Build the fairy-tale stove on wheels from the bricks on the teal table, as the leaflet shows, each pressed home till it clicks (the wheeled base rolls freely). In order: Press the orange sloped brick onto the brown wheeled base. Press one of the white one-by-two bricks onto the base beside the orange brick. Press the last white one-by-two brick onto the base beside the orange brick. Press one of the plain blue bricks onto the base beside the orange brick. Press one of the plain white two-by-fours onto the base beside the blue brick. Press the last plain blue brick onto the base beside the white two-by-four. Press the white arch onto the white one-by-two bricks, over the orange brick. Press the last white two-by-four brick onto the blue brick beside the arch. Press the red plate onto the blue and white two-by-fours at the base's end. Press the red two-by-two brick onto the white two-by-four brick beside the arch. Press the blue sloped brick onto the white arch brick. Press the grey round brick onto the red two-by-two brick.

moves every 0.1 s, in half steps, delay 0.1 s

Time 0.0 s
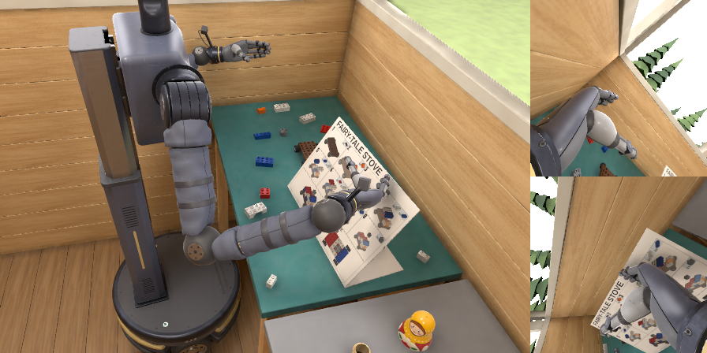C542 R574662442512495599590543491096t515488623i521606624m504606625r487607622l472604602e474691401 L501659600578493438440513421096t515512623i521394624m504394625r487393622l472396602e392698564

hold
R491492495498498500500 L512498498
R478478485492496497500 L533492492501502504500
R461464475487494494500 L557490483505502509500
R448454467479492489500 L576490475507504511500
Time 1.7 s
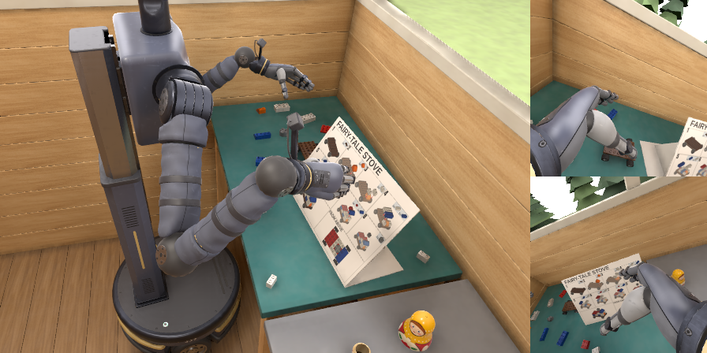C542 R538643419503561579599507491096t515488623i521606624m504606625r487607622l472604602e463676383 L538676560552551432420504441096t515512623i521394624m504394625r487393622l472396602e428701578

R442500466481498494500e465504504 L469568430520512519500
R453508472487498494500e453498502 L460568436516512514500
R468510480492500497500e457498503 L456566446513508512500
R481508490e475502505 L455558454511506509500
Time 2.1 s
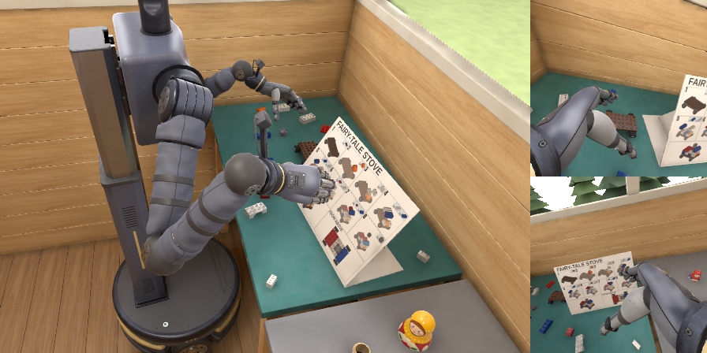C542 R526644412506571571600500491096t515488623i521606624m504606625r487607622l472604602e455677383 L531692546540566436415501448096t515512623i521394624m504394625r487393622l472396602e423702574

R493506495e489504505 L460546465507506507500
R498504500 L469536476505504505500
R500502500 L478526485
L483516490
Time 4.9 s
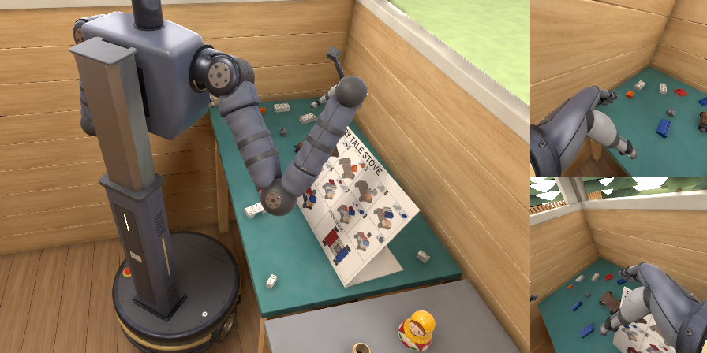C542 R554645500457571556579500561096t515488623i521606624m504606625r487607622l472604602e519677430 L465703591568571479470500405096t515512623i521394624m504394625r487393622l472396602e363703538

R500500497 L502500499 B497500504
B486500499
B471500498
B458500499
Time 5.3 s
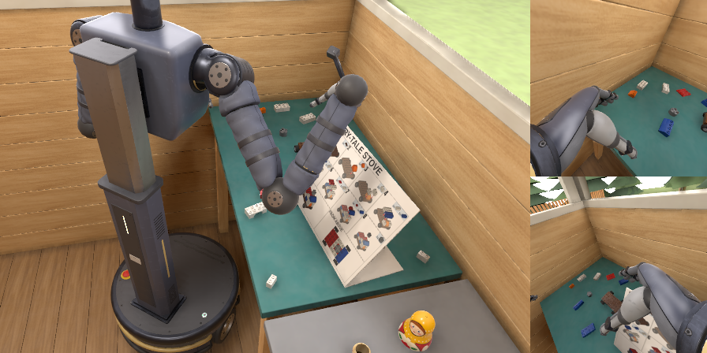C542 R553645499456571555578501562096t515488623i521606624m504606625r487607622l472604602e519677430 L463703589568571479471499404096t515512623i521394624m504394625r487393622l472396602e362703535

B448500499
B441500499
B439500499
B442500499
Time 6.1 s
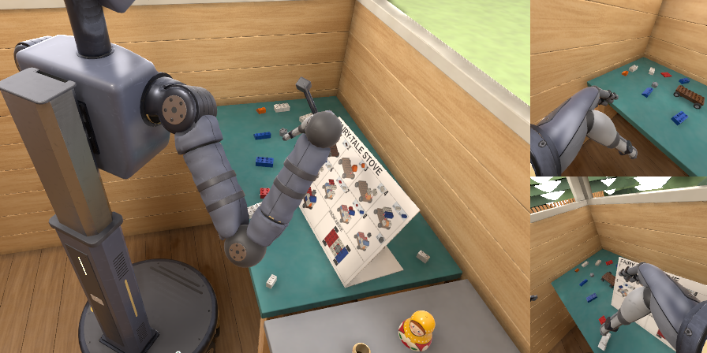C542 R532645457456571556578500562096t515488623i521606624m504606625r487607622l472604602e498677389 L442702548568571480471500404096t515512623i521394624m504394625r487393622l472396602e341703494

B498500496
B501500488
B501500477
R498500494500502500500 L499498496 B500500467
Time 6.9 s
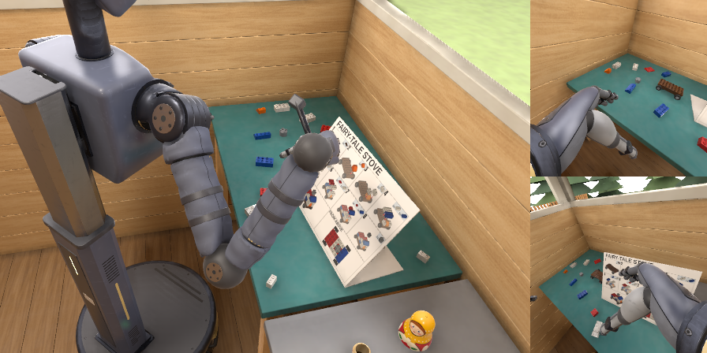C542 R532645438465571562587500549096t515488623i521606624m504606625r487607622l472604602e489677377 L457703541564571469457500410096t515512623i521394624m504394625r487393622l472396602e348703502

B500500430
B500500425
B500500421
R500500500 B500500419
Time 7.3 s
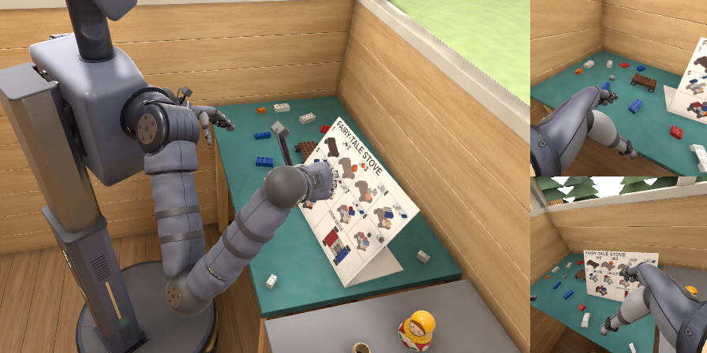C542 R527645411479571567596500529096t515488623i521606624m504606625r487607622l472604602e472677361 L475702528556571457439500421096t515512623i521394624m504394625r487393622l472396602e359703512

L500500500 B500500418
B500500417
B500500418
L500500500 B500500420
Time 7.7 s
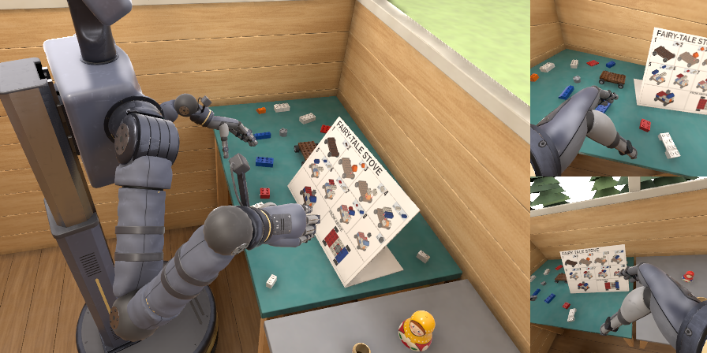C542 R514645383496571571600500505096t515488623i521606624m504606625r487607622l472604602e449677348 L492703508544571444421500438096t515512623i521394624m504394625r487393622l472396602e376703521

B500500424
B500500428
B500500433
B500500440
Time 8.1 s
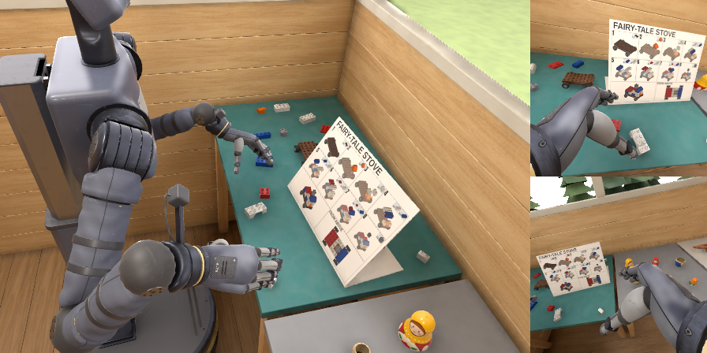C542 R496645360512571570599500483096t515488623i521606624m504606625r487607622l472604602e425677340 L503703487530571436410500457096t515512623i521394624m504394625r487393622l472396602e393703526

B500500447
L500500502 B500500456
B500500464
R502500502 B500500474
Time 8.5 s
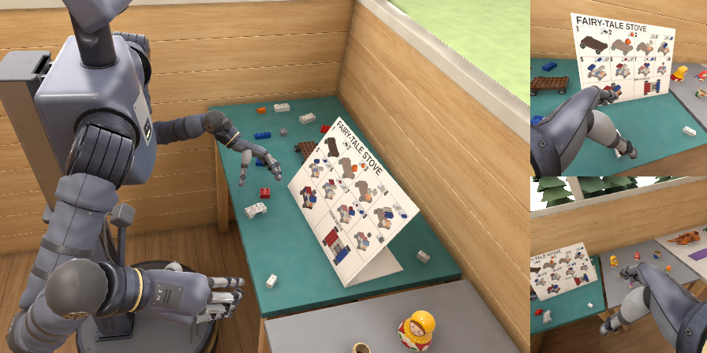C542 R482645348522571567595500468096t515488623i521606624m504606625r487607622l472604602e407677339 L508703472520571432404500471096t515512623i521394624m504394625r487393622l472396602e405703527

B500500483
R502498504 L498500502 B500500492
hold
L500500502
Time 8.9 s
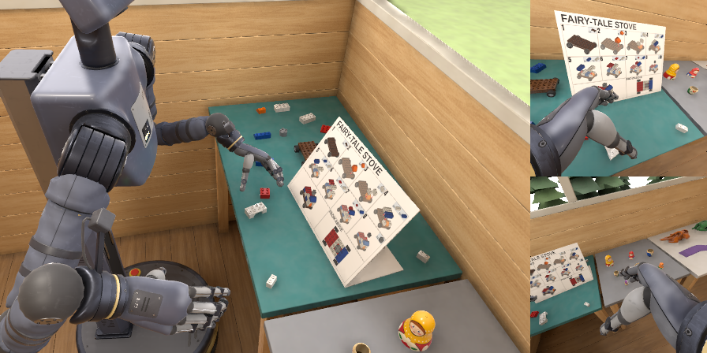C542 R478645345525571566593500464096t515488623i521606624m504606625r487607622l472604602e401677338 L508703468517571431403500475096t515512623i521394624m504394625r487393622l472396602e410703527

R500500500
hold
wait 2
E507498
E528491
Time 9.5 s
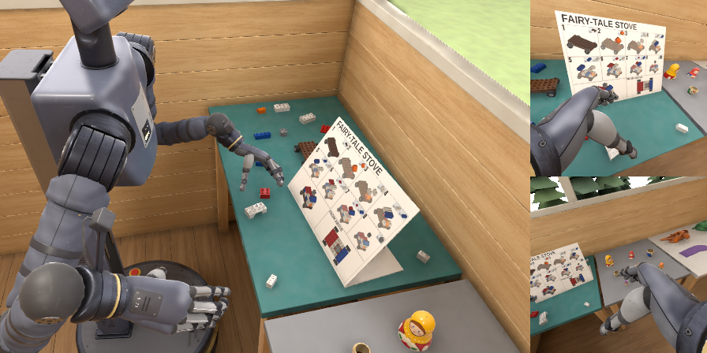C542 R478645345525571566593500464096t515488623i521606624m504606625r487607622l472604602e401677338 L508703468517571431403500475096t515512623i521394624m504394625r487393622l472396602e410703527

E561480
E595469
E619461
E628459
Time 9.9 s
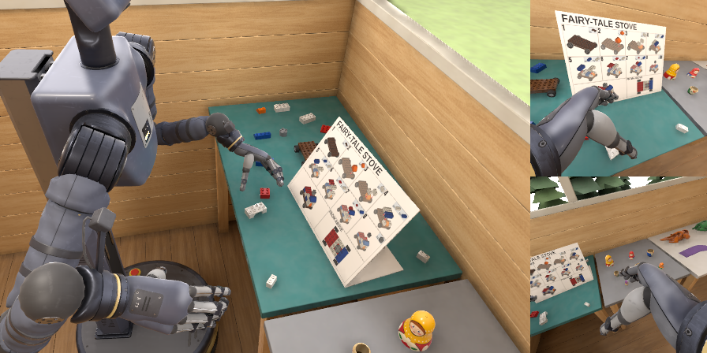C542 R478645345525571566593500464096t515488623i521606624m504606625r487607622l472604602e401677338 L508703468517571431403500475096t515512623i521394624m504394625r487393622l472396602e410703527

E618462
E592470
E556482
hold
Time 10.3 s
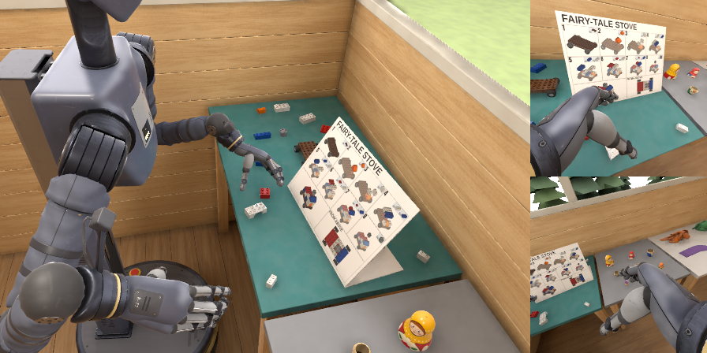C542 R478645345525571566593500464096t515488623i521606624m504606625r487607622l472604602e401677338 L508703468517571431403500475096t515512623i521394624m504394625r487393622l472396602e410703527

hold
hold
hold
hold
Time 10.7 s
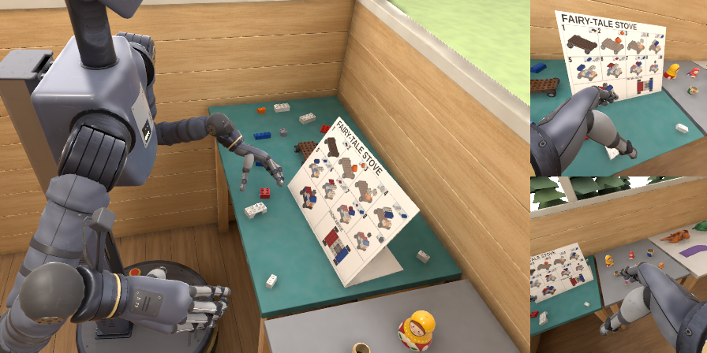C542 R478645345525571566593500464096t515488623i521606624m504606625r487607622l472604602e401677338 L508703468517571431403500475096t515512623i521394624m504394625r487393622l472396602e410703527

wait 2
Li499500500m500508500r500502501
Li497500500m500530494r500525500l501510505
Li495500500m501553474r501555484l504540505
Li495500500m502551453r502560458l507562483
Lm502530457r502538446l506552457
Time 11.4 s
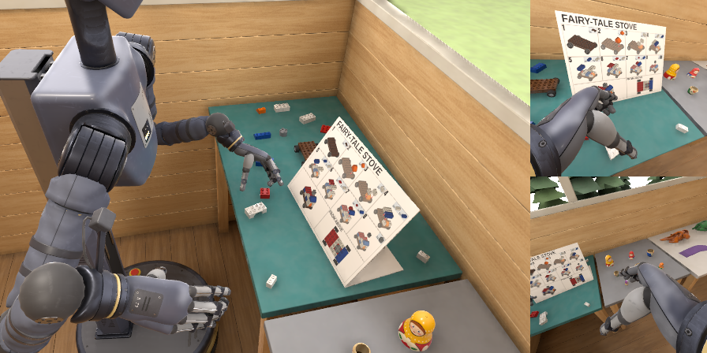C542 R478645345525571566593500464096t515488623i521606624m504606625r487607622l472604602e401677338 L508703468517571431403500475081t515512623i517395624m505438610r488435615l474423610e410703527

Lr502513462l503525456
Ll500502475
Lr500500496l500499491
Lm500500499l500499497
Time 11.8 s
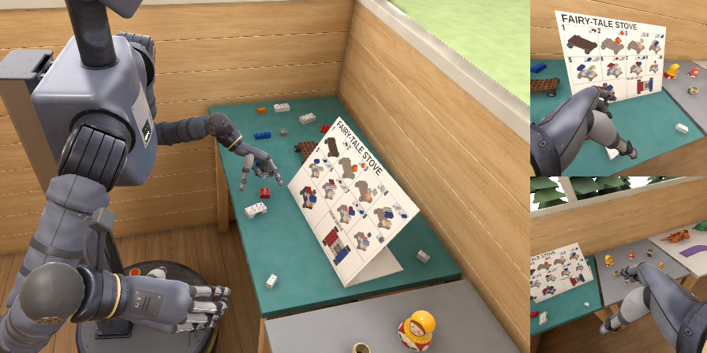C542 R478645345525571566593500464096t515488623i521606624m504606625r487607622l472604602e401677338 L508703468517571431403500475072t515512623i515395624m506456575r490460568l478461563e410703527

hold
Ll501500498
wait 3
L500496523503500500500t500497501i500508502
L500492546506500502500t500489502i500517502
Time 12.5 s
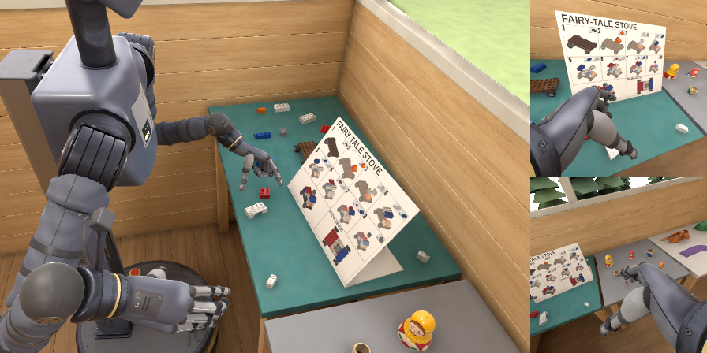C542 R478645345525571566593500464096t515488623i521606624m504606625r487607622l472604602e401677338 L508703469517571431403500475072t515512623i515395624m506456574r490460566l479461560e410703527

L499488570509498502500t500489501i500516501
L500488588512498504500t500487500i500511500
L500488598515498504500t500490500i500510500
L502490602518498503500t500489500i500505500
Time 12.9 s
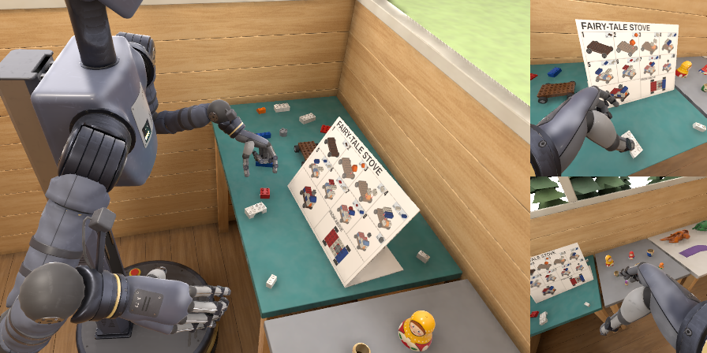C542 R478645345525571566593500464096t515488623i521606624m504606625r487607622l472604602e401677338 L508700485517576437403500474049t515498624i515413625m506456574r490460566l479461560e410699537

L500492604521496506500t500488500i500504500
L500494604524496508500t500499500
L499496603527496508500t500493500i500511499m500500499r500500499l500500499
L500498604528496509500t500499500i500503500m500501500l499500500
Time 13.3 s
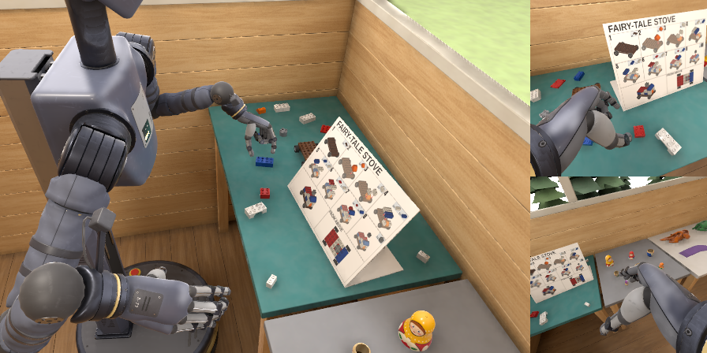C542 R478645345525571566593500464096t515488623i521606624m504606625r487607622l472604602e401677338 L508699507514586450404500472037t515489625i515419626m506456574r490460566l479461560e409692552

L500500601533496510500t500497500i500501500l500500501
L501500600534494511500t500499499m500500501l500500501
L501502597534494511500t500499500l501500500
L502504595534494511500t500499500
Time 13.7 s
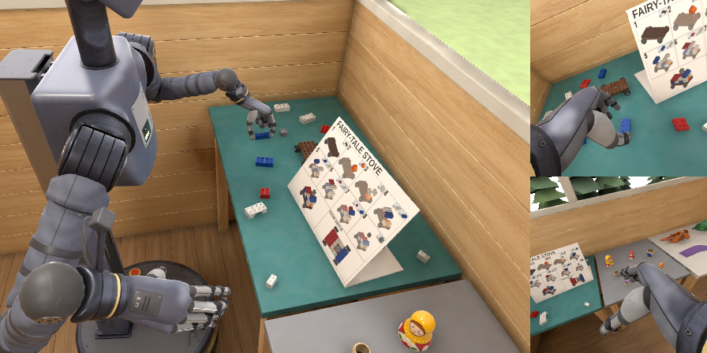C542 R478645345525571566593500464096t515488623i521606624m504606625r487607622l472604602e401677338 L508700530509596472405499468031t515485624i515422625m506457575r490460566l478461560e410683564

L502506592534494511500
L501508590536494513500r500500501
L502510592535494514500
L502510592535496514500
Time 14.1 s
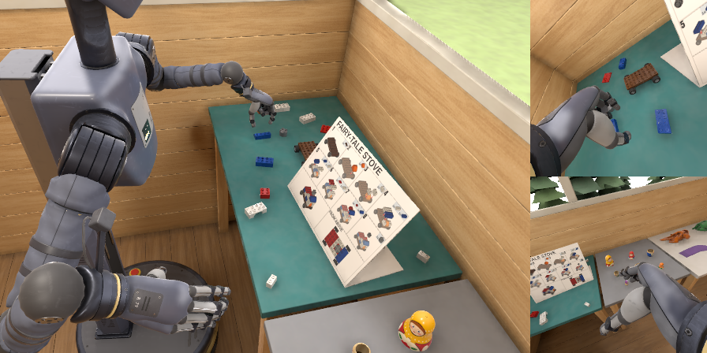C542 R478645345525571566593500464096t515488623i521606624m504606625r487607622l472604602e401677338 L508701551501600497407500464031t515485624i515422625m506456575r490460566l479461560e412675571

L501512597533496513500
L501516600531494512500
L503518601530494510500
L503520601527496511500
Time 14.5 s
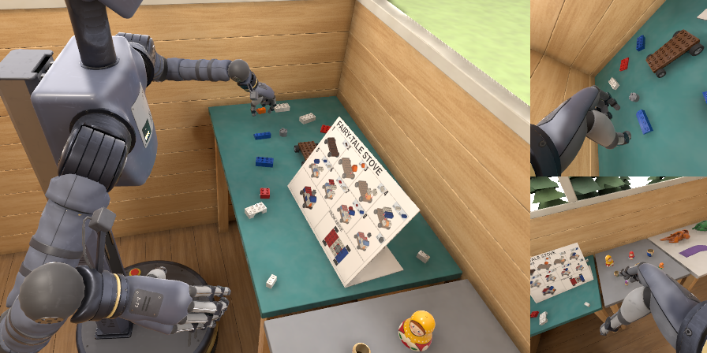C542 R478645345525571566593500464096t515488623i521606624m504606625r487607622l472604602e401677338 L508704573491597520408500460031t515485624i515422625m506456575r490460566l479461560e413668576

L500522601524496511500
L500526601523496510500e503478512
L501530600519498508500
L501532597515498507500
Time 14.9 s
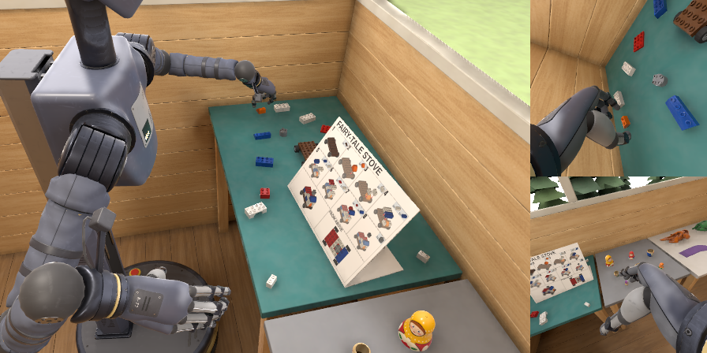C542 R478645345525571566593500464096t515488623i521606624m504606625r487607622l472604602e401677338 L508709595482591537409499458031t515485625i515422625m506456575r490460566l479461560e414664579

L499534586514498505500
L501534574510498503500
L500530556506500502500
L498524542504500501500
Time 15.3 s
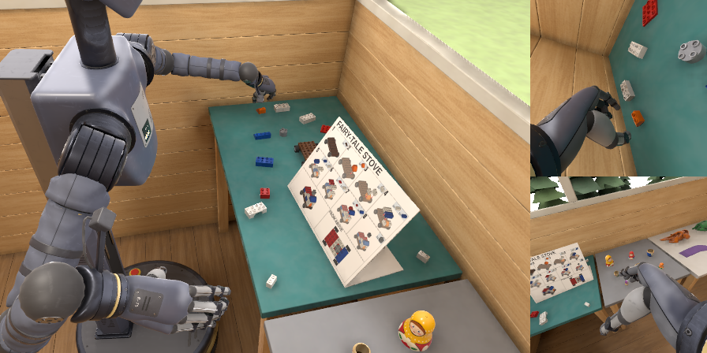C542 R478645345525571566593500464096t515488623i521606624m504606625r487607622l472604602e401677339 L508716613478587544410500457031t515485625i515422625m506456575r490460566l479461560e416663579

L499518527
L501512516
L501506506
hold
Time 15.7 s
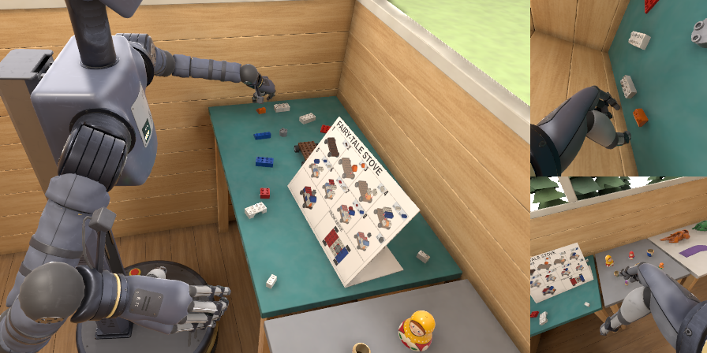C542 R478645345525571566593500464096t515488623i521606624m504606625r487607622l472604602e401677339 L508720618478587545410500457031t515485625i515422625m506456575r490460566l479461560e417664579

hold
hold
L500512500
L502526501
L503536500
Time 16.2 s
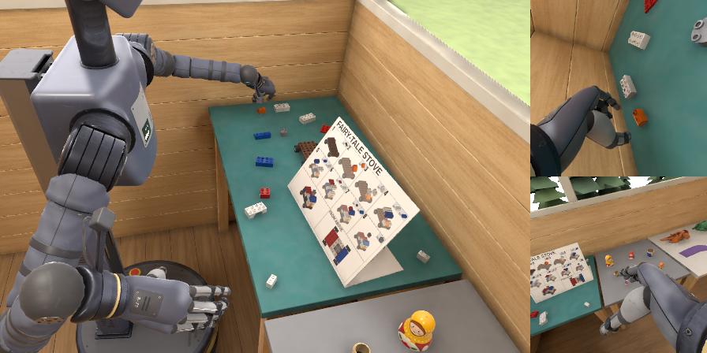C542 R478645345525571566593500464096t515488623i521606624m504606625r487607622l472604602e401677339 L508721618478587545410500457031t515485625i515422625m506456575r490460566l479461560e417665578

L502540501500502500500i500501500
L500536500t500495499i500505499m500500499r500500499
L498528499t500497500i500503500
L500516500t500497500i500503500
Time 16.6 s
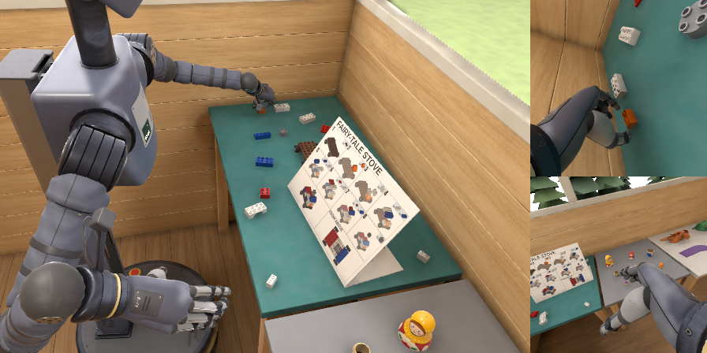C542 R478645345525571566593500464096t515488623i521606624m504606625r487607622l472604602e401677339 L508729618479587545409500458029t515484624i515423625m506456575r490460566l479461560e419669576

L500508500t500492499i500507499m500500498r500499498l500500498
L500504500t500498500i500502500m500500501r500499500l500499500
L500502500t500493499i501507499m500500499r500500499l500500499
Lt500503501i500497501m500500501r500500501l500500501
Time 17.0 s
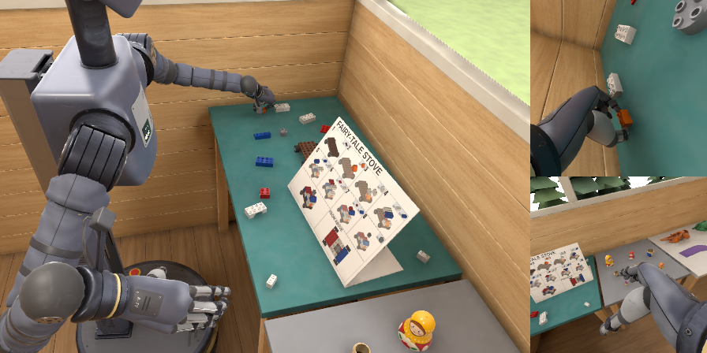C542 R478645345525571566593500464096t515488623i521606624m504606625r487607622l472604602e401677339 L508731618479587545409500457020t515477624i515429625m506457573r490459565l479461558e419670575

Lt500498501i500502501
Lt499497501i499503501r500500501
Lt500495500
Lt500494500i500507500
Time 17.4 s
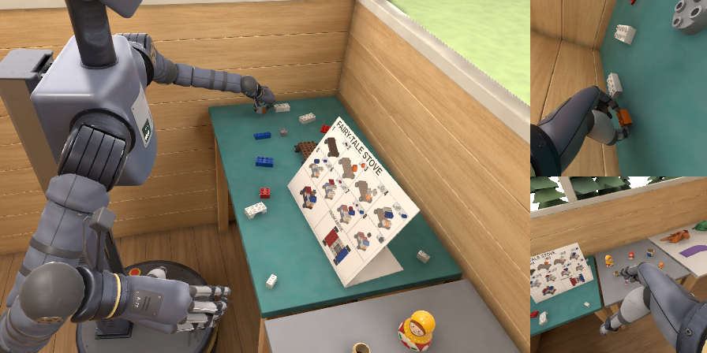C542 R478645345525571566593500464096t515488623i521606624m504606625r487607622l472604602e401677339 L508731618479587545409500457017t515476625i515431626m506457574r490460566l478461559e419670575

Lt501495499i501506499
Lt501489497i502511497m500500498r500500498l501500498
Lt501484495i502516495m500500497r500500497
Lt501483495i502517495m500500497l501500497
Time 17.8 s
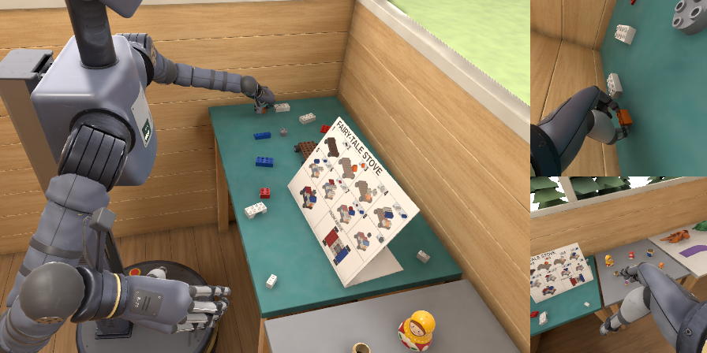C542 R478645345525571566593500464096t515488623i521606624m504606625r487607622l472604602e401677339 L508731618479587545409500457015t515474625i515433626m506457573r490460565l479461558e419670575

L500498500t501482495m500500497r500500497
L500490500m500500497r500500497l501500498
L500478500m500500497l500500498
L500466500m500500497r500500497l500500498
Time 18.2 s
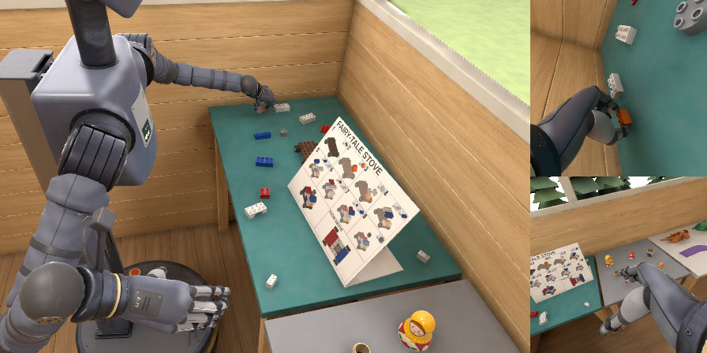C542 R478645345525571566593500464096t515488623i521606624m504606625r487607622l472604602e401677339 L508730618479587545410500457014t515474624i515433626m507456569r490460561l479461556e419670575

L500456500
L500456500m500500497r500499497l500499498
L498466499
L500482500
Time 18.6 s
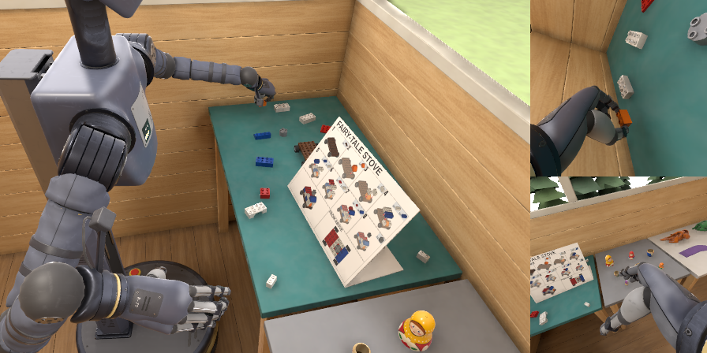C542 R478645345525571566593500464096t515488623i521606624m504606625r487607622l472604602e401677339 L508721618479587545409500458014t515474624i515433626m507456565r490459558l479460553e418666578

L500494500t502483496m500499498r500499498l500499498
hold
hold
L504486495500506500500r499498499l500499499
L506470492500514500500
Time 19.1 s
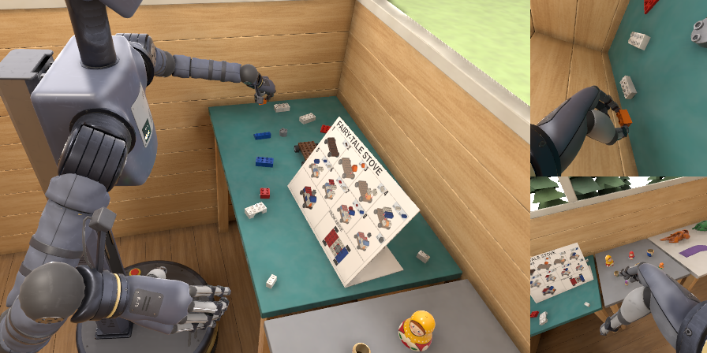C542 R478645345525571566593500464096t515488623i521606624m504606625r487607622l472604602e401677339 L508720618479587545409500457015t515474625i515433626m507455563r490458556l478459551e417664579

L511462486500524500500
L513464480500530500500
L516472477500534500500e487456520
L518482476500534500500e491458518
